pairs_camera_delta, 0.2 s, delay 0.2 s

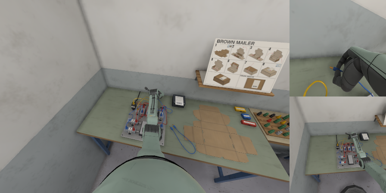R 112 13 1080, -19 49 85, 75 -49 44, 0, tips 22 42 128, 25 66 131, 8 54 76, -14 51 68. Base. Head 7 46. Camera 835, 0 -70 -72

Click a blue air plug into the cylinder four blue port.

position x=+61 y=-9 z=-66 rotation rx=-4.3 ry=+2.2 rz=-7.1 grip=+1 thumb thumb_x=+3 thumb_y=+24 thumb_z=-14 index index_x=+5 index_y=-23 index_z=-16 middle middle_x=+0 middle_y=+0 middle_z=-1 ring ring_x=+0 ring_y=+0 ring_z=+0 | base forward=+0 left=+0 turn_left=+0.0
